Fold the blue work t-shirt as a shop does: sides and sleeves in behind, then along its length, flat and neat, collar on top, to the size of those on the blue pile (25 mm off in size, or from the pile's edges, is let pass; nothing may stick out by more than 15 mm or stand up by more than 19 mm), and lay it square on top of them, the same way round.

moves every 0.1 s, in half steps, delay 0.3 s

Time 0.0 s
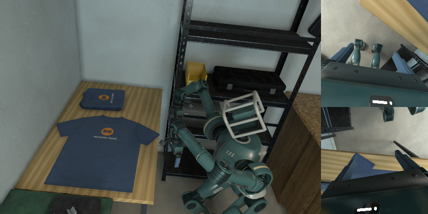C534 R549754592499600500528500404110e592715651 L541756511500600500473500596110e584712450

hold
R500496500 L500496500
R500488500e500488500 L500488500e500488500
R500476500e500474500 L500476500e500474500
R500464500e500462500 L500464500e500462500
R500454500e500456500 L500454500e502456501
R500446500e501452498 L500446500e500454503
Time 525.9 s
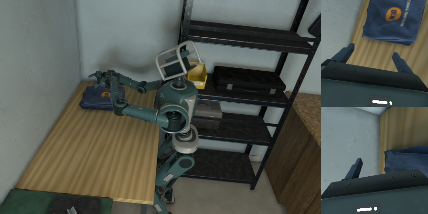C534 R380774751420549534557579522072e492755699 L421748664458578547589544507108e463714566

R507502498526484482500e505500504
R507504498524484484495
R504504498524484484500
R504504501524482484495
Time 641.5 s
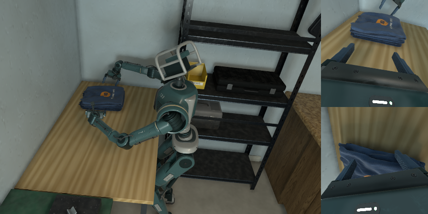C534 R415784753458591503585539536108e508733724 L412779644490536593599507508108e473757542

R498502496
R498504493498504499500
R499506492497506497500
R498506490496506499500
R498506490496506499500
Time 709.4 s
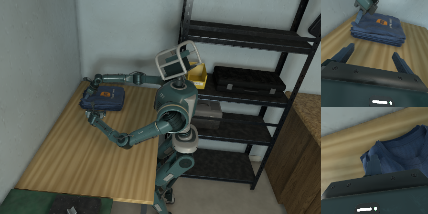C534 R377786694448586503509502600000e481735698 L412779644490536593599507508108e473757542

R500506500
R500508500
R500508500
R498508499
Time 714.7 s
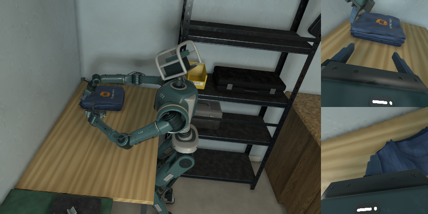C534 R374781682447585503509502600000e478734693 L412779644490536593599507508108e473757542

R491524495
R497524497
R499522502
R500520503
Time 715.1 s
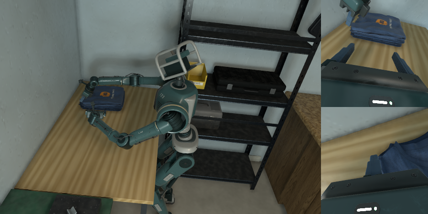C534 R371786680447585503509502600000e475735687 L412779644490536593599507508108e473757542

R500514503
R500510503
hold
R502504501
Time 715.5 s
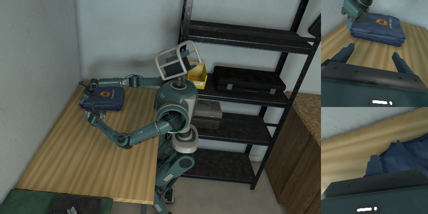C534 R371790681447585503509502600000e475736685 L412779644490536593599507508108e473757542

hold
R502504501
R500506500
R500508500
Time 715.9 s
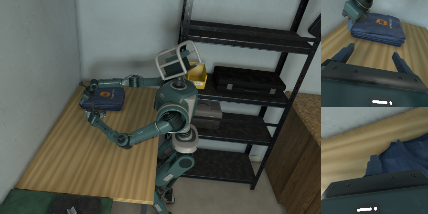C534 R371791681447585503509502600000e475736685 L412779644490536593599507508108e473757542

R500508500
R502508501
R502508501
R502506501
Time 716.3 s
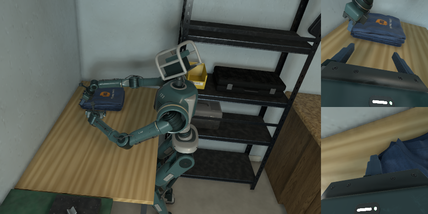C534 R371792681447585503509502600000e475737685 L412779644490536593599507508108e473757542

R502506504
R502506507
R502506510
R502506513
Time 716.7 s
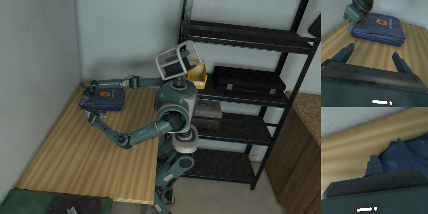C534 R371792681447585503509502600000e475737685 L412779644490536593599507508108e473757542

R501506514
R500506513
R501506511
R502506510
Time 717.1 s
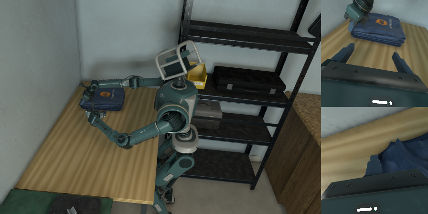C534 R371792683447585503509502600000e475737685 L412779644490536593599507508108e473757542

hold
R502506507
R500504506
R499500504
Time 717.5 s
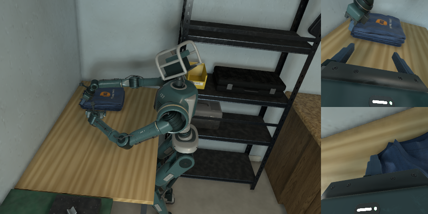C534 R371792684447585503509502600000e475737685 L412779644490536593599507508108e473757542

R500494500
R500488497
R497482495
R497478492
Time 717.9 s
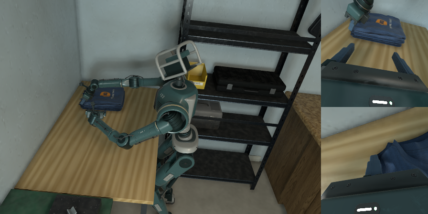C534 R371792684447585503509502600000e475737685 L412779644490536593599507508108e473757542

R496476489
R499476492
R504478495
R507478498
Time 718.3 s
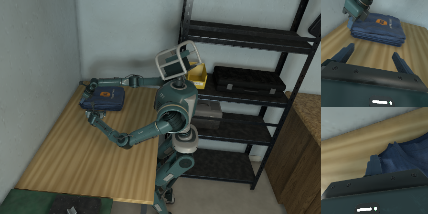C534 R371787682447585503509502600000e475735685 L412779644490536593599507508108e473757542

R511480502
R514480502500500497500e512490526
R520484504
R520486504500500497500
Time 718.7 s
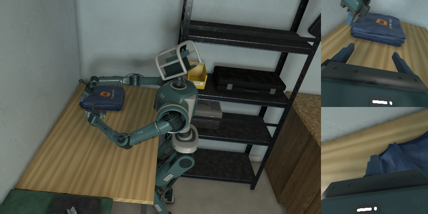C534 R372783682447585503509502600000e476734689 L412779644490536593599507508108e473757542

R522490505500500497500
R522490505500500497500
R522492508500500497500
R522494508500500497500
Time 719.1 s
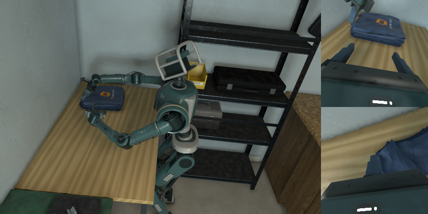C534 R376780683449586503509502600000e479733695 L412779644490536593599507508108e473757542

R519496508500500497500
R516496506500500497500
R512498505
R510498503
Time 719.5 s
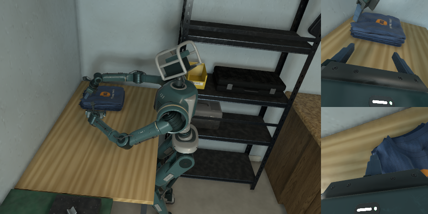C534 R381778685450587503509501600000e482733700 L412779644490536593599507508108e473757542

R505500504498500499500
hold
hold
hold
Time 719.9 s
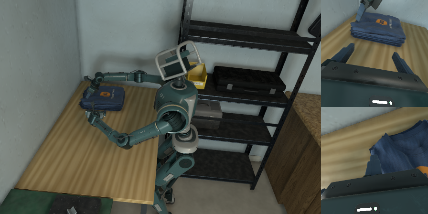C534 R383778686451587503509502600000e483733702 L412779644490536593599507508108e473757542

R504500501
R512500505
R519502508501500498500
R525502511
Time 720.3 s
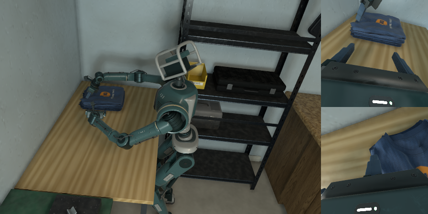C534 R383778685451587503509502600000e483733702 L412779644490536593599507508108e473757542

R529502512500500497500
R535502514
R537502516500500497500
R538502517500500497500
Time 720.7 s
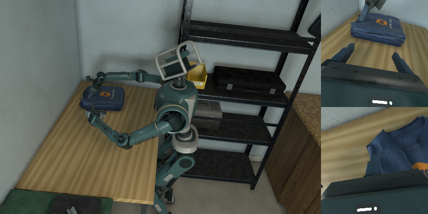C534 R389778688452588503509502600000e487734706 L412779644490536593599507508108e473757542

R539502515500500497500
R541502517500500497500
R538502517500500497500
R537502516500500497500
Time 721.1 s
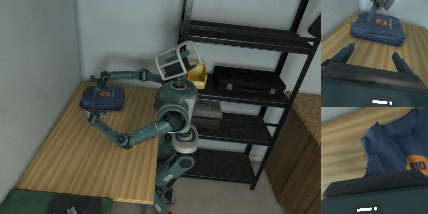C534 R396779691454589503509501600000e493734713 L412779644490536593599507508108e473757542

R532502512
R528502511500500497500
R519502508
R513502506
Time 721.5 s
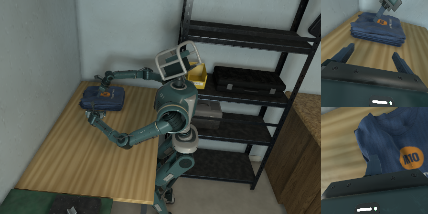C534 R403779694455589503509501600000e499734718 L412779644490536593599507508108e473757542

R506500502
hold
hold
R500502500498500499500
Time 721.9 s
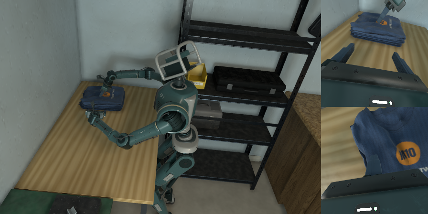C534 R407779696456590503509501600000e502734720 L412779644490536593599507508108e473757542

R500504500
R498508499
R497510497
R495512496500500497500
R495512496
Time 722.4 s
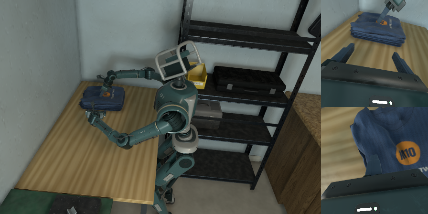C534 R406780696456590502509502600000e501734720 L412779644490536593599507508108e473757542

R494514498500500497500
R496514499
R497512497500500497500
R497510497
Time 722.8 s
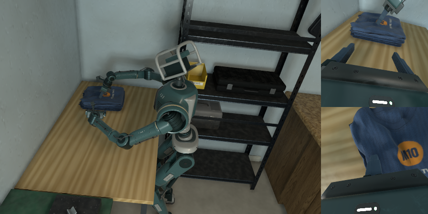C534 R406782695458591502509502600000e500735719 L412779644490536593599507508108e473757542

R497508497
R498506499
R499504502
R499504502
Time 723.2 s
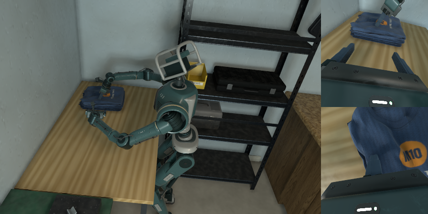C534 R405785695459591502509502600000e499736717 L412779644490536593599507508108e473757542

R500504500
R500506500
R502508501
R502510501
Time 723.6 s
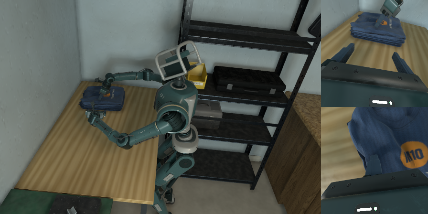C534 R405786695459591502509502600000e499736717 L412779644490536593599507508108e473757542

R500510500
R500510497
R501510496
R500508494
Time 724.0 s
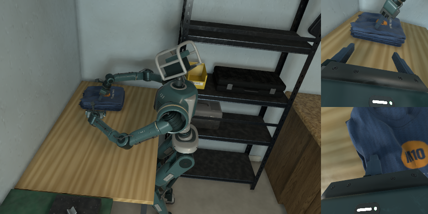C534 R405788695459591502509502600000e499737717 L412779644490536593599507508108e473757542

R499504492
R501502490
R501500490
R501500490
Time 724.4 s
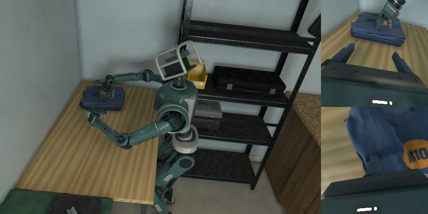C534 R405789694459591502509502600000e499738717 L412779644490536593599507508108e473757542

R501500490
R499500492
R500500494
hold
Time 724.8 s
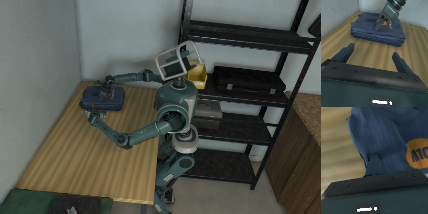C534 R405790692459591502509502600000e498738716 L412779644490536593599507508108e473757542

R500496497
R501492498
R500486500
R499484502
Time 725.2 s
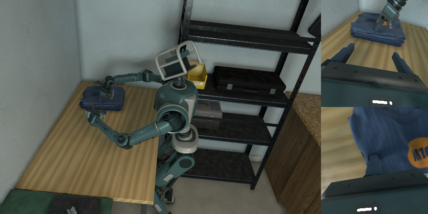C534 R405790691459591502509502600000e498738716 L412779644490536593599507508108e473757542

R500480500
R503478500
R510476501500500497500
R519480503501500493500
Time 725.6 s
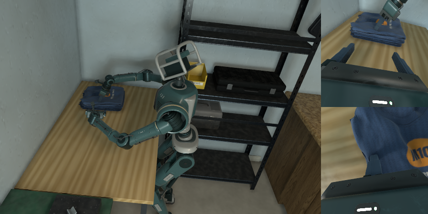C534 R405787691459591502509502600000e498737716 L412779644490536593599507508108e473757542

R526486504499500492500e507484511
R529492503499500492500
R529494503499500492500
R530496502499500492500
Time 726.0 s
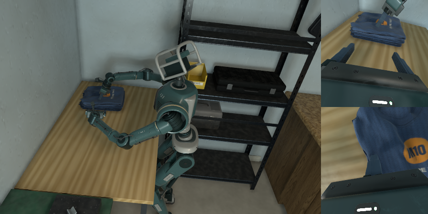C534 R408782691463593502509501600000e499734718 L412779644490536593599507508108e473757542

R530498502499500492500
R531500503499500492500
R529502503499500492500
R527504502499500492500
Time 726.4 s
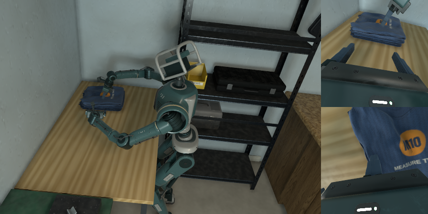C534 R414781691467594502509501600000e502733720 L412779644490536593599507508108e473757542

R524506502499500492500
R521506503
R514504502498500496500
R510502501500500497500
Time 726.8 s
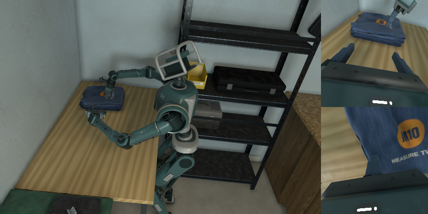C534 R420782692474596502509501600000e504732722 L412779644490536593599507508108e473757542

R504502501
hold
hold
hold
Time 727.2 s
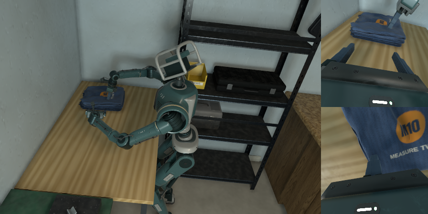C534 R423782693475597501509501600000e505732723 L412779644490536593599507508108e473757542

R500500500498500499500
R504502501500500497500
R507504501501500496500
R510506501500500494500
R511508502498500493500
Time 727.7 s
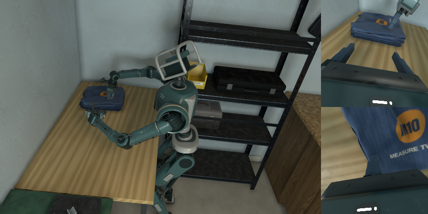C534 R423783693476597501510501600000e505732723 L412779644490536593599507508108e473757542

R511510502498500493500
R509512502500500494500
R507514501
R507516501
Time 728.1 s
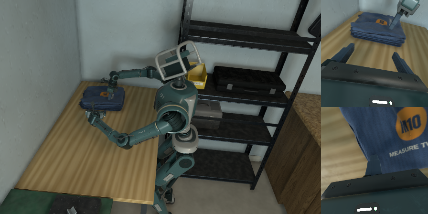C534 R425784693480598501510501600000e505733723 L412779644490536593599507508108e473757542

R504516501
R502514501
R500514500501500498500
R500514500
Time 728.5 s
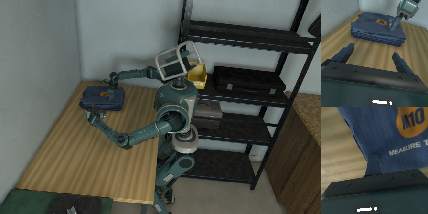C534 R426787693482598501510501600000e506733723 L412779644490536593599507508108e473757542

R500512500
R500508500
R501504498
R501498498
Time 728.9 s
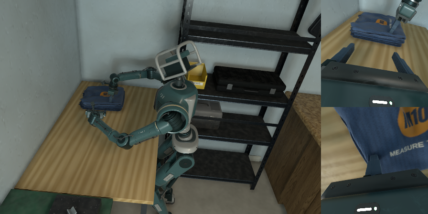C534 R426790693483598501510500600000e505734722 L412779644490536593599507508108e473757542

R500492500
R499486502
R500482500
R500476500
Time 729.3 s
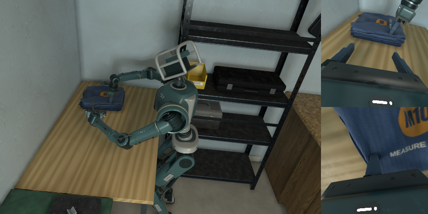C534 R427790693483598501510500600000e506734723 L412779644490536593599507508108e473757542

R499474502
R492472503499500502500
R489472507499502504500
R484474510500502506500
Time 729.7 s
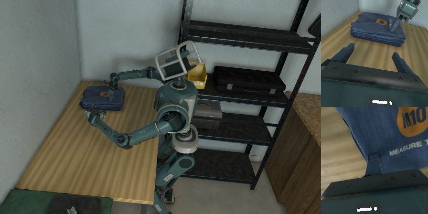C534 R427786693483598501510500600000e505733723 L412779644490536593599507508108e473757542

R481476513500504506500
R478480513500504506500
R480484511500504506500
R481488510500502506500
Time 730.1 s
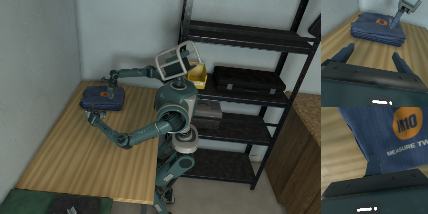C534 R423780695479598501511501599000e505731723 L412779644490536593599507508108e473757542

R482490508499502504500
R486492507499502504500
R490494505499502504500
hold
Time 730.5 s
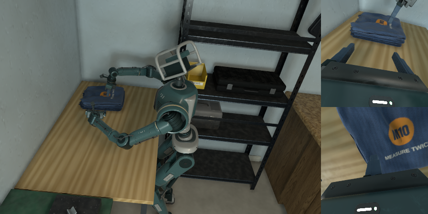C534 R419777698476597502513502599000e504731722 L412779644490536593599507508108e473757542

R499500502
hold
hold
R495498506500502503510
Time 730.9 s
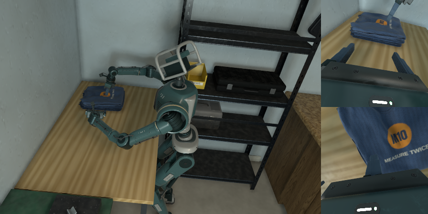C534 R418776698474597501514503599000e504731722 L412779644490536593599507508108e473757542

R491498513499504504511
R486496522499506507500
R481496528499506510516
R474496536500508513500
R472498542498510514514
